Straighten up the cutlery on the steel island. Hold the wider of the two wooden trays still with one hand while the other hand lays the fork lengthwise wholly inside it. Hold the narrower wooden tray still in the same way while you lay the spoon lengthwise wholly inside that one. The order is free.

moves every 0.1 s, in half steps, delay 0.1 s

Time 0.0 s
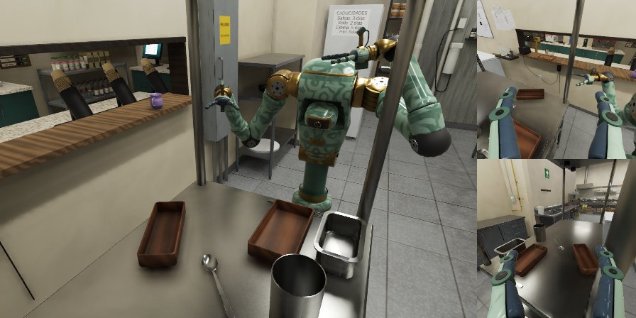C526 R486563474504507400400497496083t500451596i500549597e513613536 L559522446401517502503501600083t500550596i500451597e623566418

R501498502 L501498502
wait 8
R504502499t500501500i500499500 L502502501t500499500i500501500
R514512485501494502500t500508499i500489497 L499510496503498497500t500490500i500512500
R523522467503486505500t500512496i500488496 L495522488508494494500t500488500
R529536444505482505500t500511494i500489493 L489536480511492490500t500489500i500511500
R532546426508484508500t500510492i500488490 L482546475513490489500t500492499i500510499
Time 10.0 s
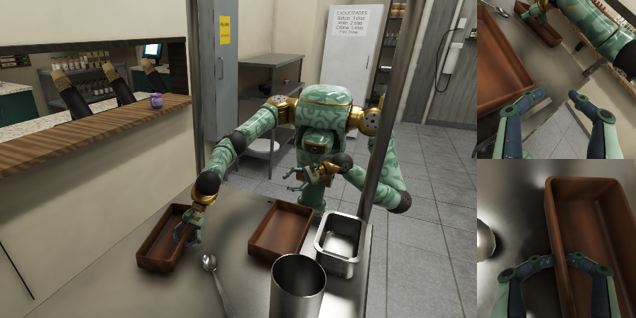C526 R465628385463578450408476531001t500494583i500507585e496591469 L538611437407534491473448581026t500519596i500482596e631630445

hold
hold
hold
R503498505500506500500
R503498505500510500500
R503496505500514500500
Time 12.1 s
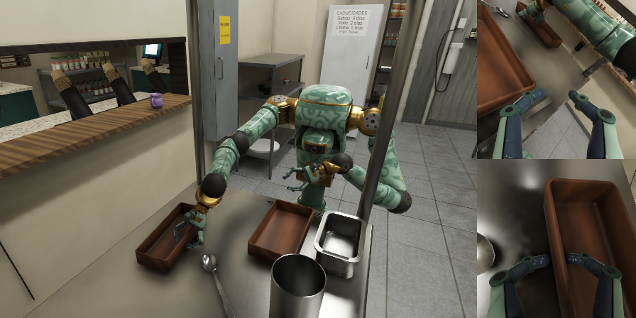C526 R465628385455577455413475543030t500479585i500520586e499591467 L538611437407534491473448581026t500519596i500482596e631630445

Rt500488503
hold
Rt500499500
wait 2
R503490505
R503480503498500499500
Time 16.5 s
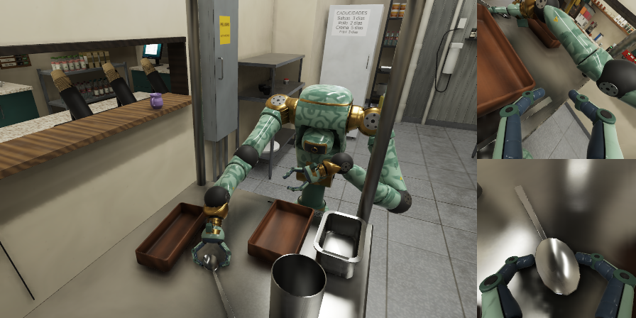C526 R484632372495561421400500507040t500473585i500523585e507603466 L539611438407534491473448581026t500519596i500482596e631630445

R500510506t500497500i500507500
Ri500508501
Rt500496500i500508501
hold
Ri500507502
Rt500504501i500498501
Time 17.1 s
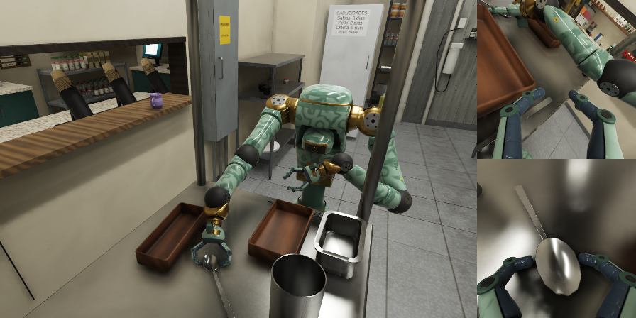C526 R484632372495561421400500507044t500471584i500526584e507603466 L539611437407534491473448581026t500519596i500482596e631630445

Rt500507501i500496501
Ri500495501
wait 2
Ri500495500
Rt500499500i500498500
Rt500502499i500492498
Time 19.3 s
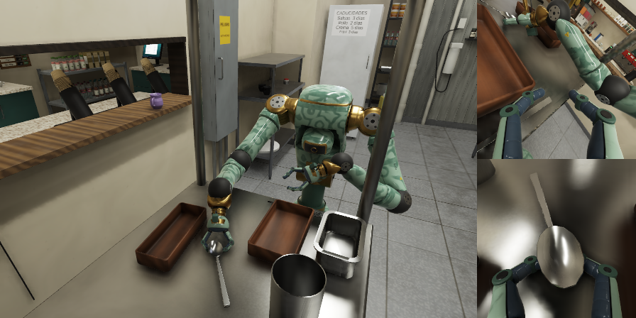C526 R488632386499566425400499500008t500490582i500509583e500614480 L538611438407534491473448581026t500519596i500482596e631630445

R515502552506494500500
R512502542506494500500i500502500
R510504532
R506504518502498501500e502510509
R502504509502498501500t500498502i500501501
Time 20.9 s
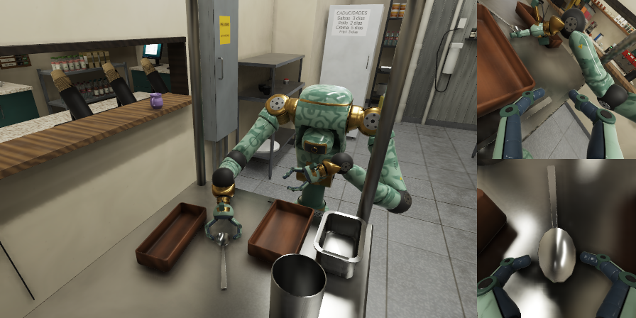C526 R490632395503569428400499496051t500467585i500529586e497618487 L538611438407534491473448581026t500519596i500482596e631631445

Rt500497500i500509501
Rt500499501i500509501
Rt500501501
Rt500502501i500510501
Rt500502501
Rt500503501
Rt500503501
Rt500504501
R500504500t500508500i500499499
R499490498504500499500t500514500i500489499
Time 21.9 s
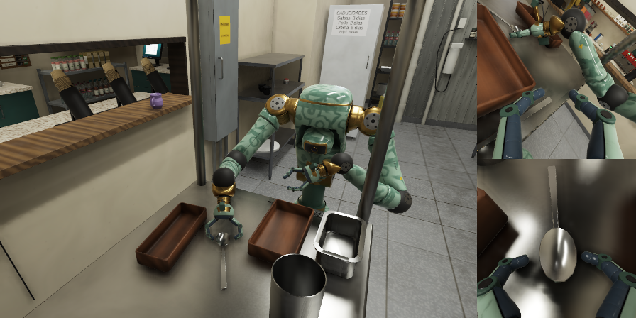C526 R491632395502569428400499496052t500468585i500530587e497618487 L538611438407534491473448581026t500519596i500482596e631630445

R500478492510500501500t500512499i500489498
R502476484518500501500i500489499
R504484478527498501500t500501499i500494499
R501490471531498502500t500498499i500496498
R502492469532498502500t500502498i500492496
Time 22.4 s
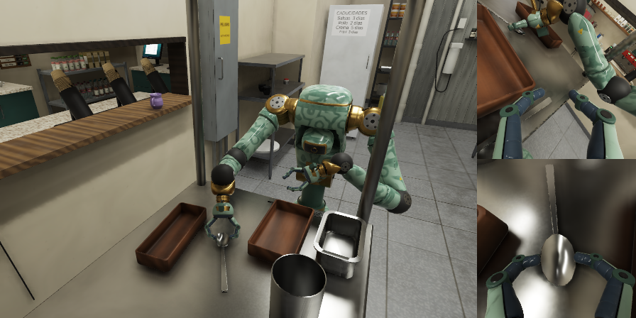C526 R490629392503578438400500495030t500479585i500521586e497611479 L538611438407534491473448581026t500519596i500482596e631631445

R503496472531498502500t500506497i500488494
R504500478527500501500t500504500i500498501
R503510488516500502500t500503501
R501520498506500502500t500500501i500500502
R499524504t500501501i500503501
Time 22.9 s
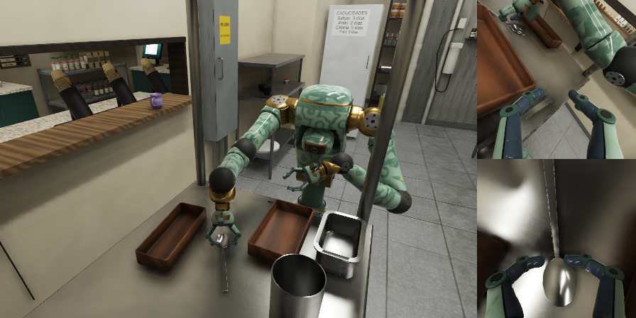C526 R491629385502591459400500494019t500483583i500513583e505597465 L538611437407534491473448581026t500519596i500482596e631631445

R501520504
R501510504500500500500
R501506504i500502501
Rt500499502
Ri500502502
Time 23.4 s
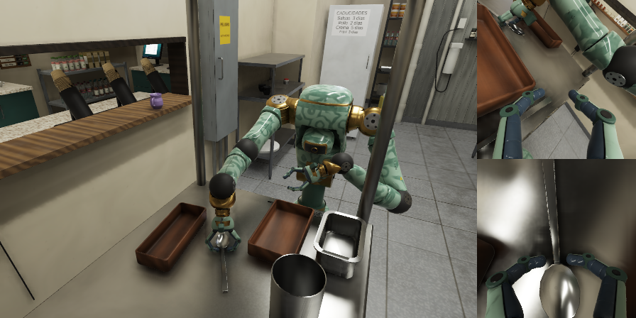C526 R491633385502591459400500494019t500485583i500515583e506597464 L539611438407534491473448581026t500519596i500482596e631631445

Rt500504502i500497502
R500506500
R501504498i500496501
Rt500502501i500496501
R501502502t500502501i500496501
Ri500496501
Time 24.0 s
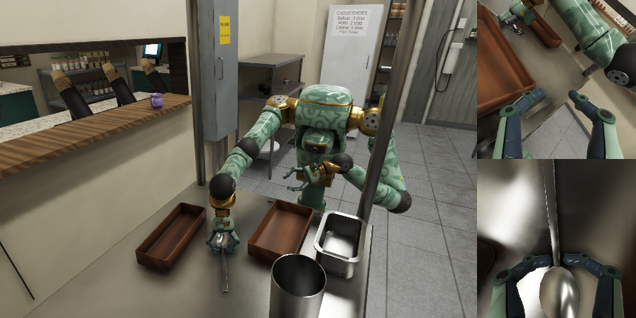C526 R491633384502591460400500494011t500489583i500511584e507595463 L538611438407534491473448581026t500519596i500482596e631631445

Rt500497501i500496501
R501502504i500496501
Ri500496501
Ri500496501
Ri500496501
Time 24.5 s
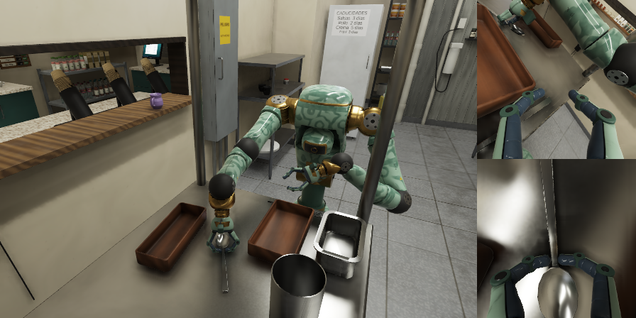C526 R491633384502591460400499494007t500488583i500506584e506595463 L538611437407534491473448581026t500519596i500482596e631631445

Rt500501501i500499500
R503500505t500505499i500495497 L497500503
R503484505t500509496i500491493 L479504515504502499500
R501464504t500509495i500489491 L457508528511504499500
R498438506t500505497i500492495 L433512542518506496500
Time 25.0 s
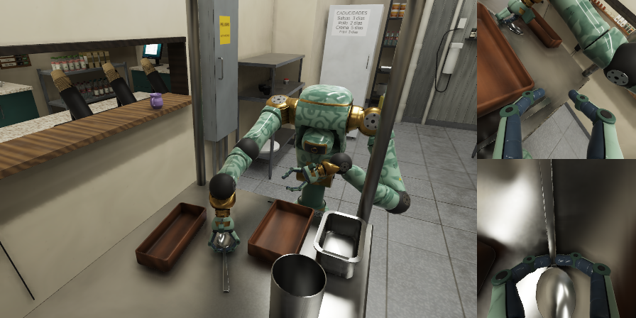C526 R491632384502592460400500494002t500490583i500503583e506595463 L537611438407535492473447581026t500519596i500482596e629631445

R493422511500502500500t500503499i500495498 L415516554520508495500
R466430526502514499500 L406520560522510495500
R435452543502526499500i500494497 L406520560524510496500
R415474554504534499500 L404520558524508496500
R409492557504536499500 L403518553522506493500
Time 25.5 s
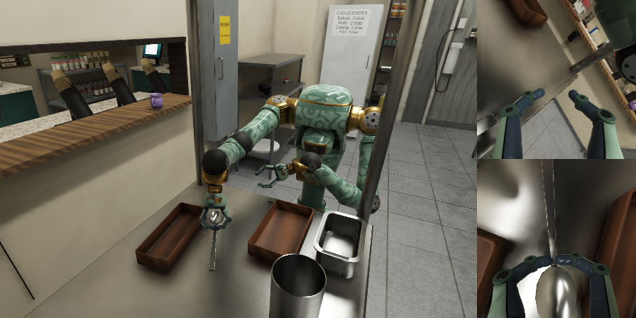C526 R481616390497592461400500507002t500490584i500504584e498590467 L512616453408539507477432570026t500519596i500482596e601635452

R414498554504534499500 L401514532520500489500
R425500549504530499500 L400508505515492481500
R450498534502520501500 L413500469506484477500e413440477
R474498520502512501500 L433494441498478475500e431420447
R494498509 L450490423493474473500e447408434
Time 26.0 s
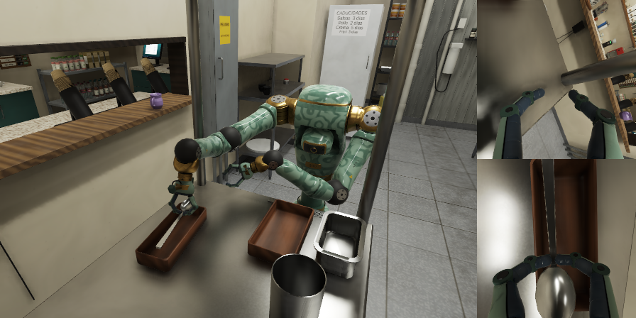C526 R461615401489593466405500532002t500490584i500504584e492588473 L486619454414551507462429559026t500519596i500482596e579623450

L460486415489474472500e452400440
L469486407484474475500e459398450
L476486403481476477500e464398466
L487488401479478478500e468404479
L496488406480480482500e471420492
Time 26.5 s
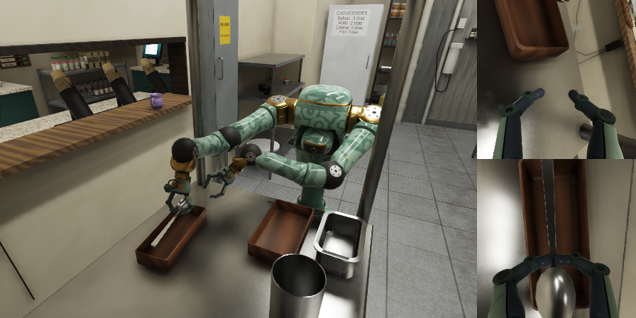C526 R460615402488594467406500533002t500490584i500504584e491588473 L476617429430569481434449555026t500519596i500482596e568597438

L501490426483486487500e477442502
R503498505 L502492451488490491500
L502494476
hold
L506498502
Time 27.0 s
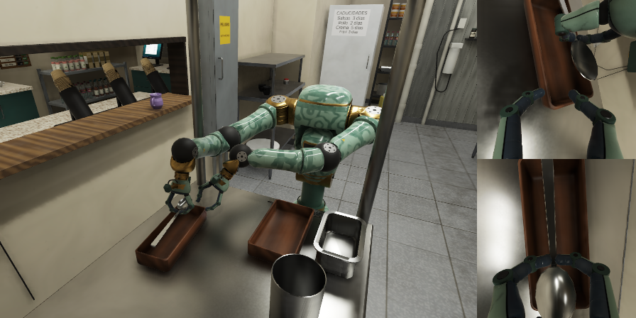C526 R460615402488594467406500533002t500490584i500504584e491588473 L475616414439572467425461553026t500519596i500482596e565588439

hold
hold
L505498503498500499500
R506498502
R508498502
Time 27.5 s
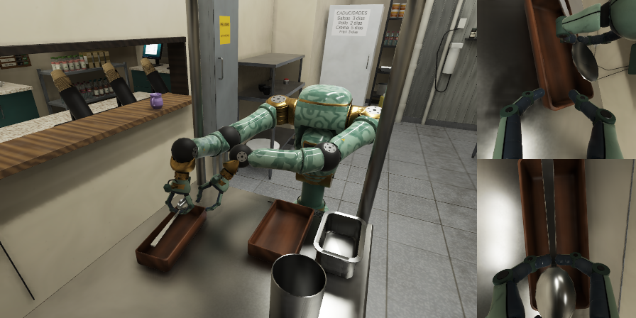C526 R460615402488594467406500533002t500490584i500504584e491588473 L476616414439572466425461553026t500519596i500482596e565588439

hold
hold
hold
L508512502
L509526504500502500500
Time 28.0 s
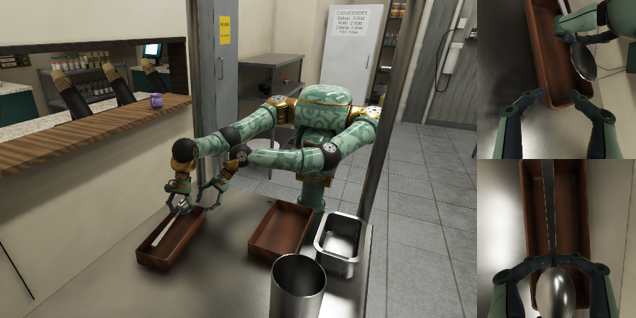C526 R460616402488594467406500533002t500490584i500504584e491588473 L476616414439572466425462553026t500519596i500482596e565588439

L509528504
L509524504
L507522504
L505518503
L503510503
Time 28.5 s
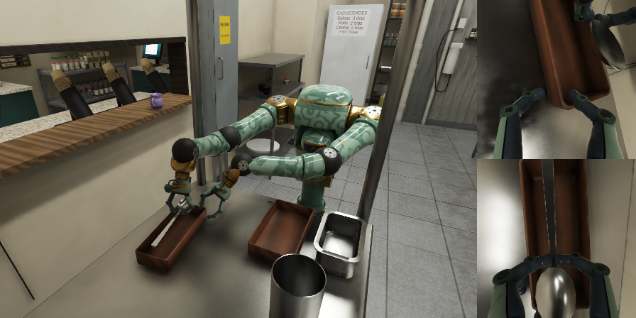C526 R460616402488594467406500533002t500490584i500504584e491588473 L477623415439572467425462554026t500519596i500482596e566592438

hold
hold
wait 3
L510496503
hold
Rt500505497i500495497 L507496504
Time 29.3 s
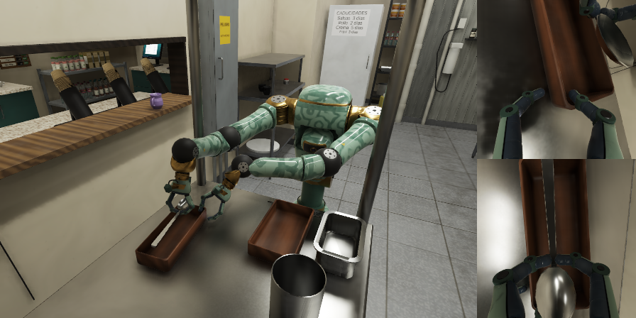C526 R460616402488594467406500533002t500490584i500504584e491588473 L477624415439572467425462554026t500519596i500482596e567593438

hold
hold
Lt500499500i500501500
Lt500495500i500504500
hold
